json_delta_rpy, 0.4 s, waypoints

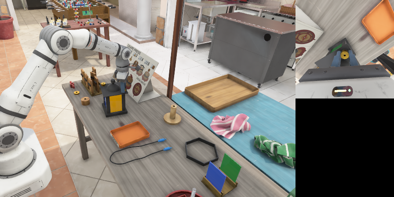R 670 140 172, 0 -1 -100, -69 -73 0, 24. Camera 122 -787 810, 52 66 -55, 80 -60 4

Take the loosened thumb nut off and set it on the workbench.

{"arm": {"position": {"x": 0.2, "y": -0.4, "z": 1.8}, "rotation": {"roll": -0.2, "pitch": 0.3, "yaw": 24.4}, "grip": 0.00}}
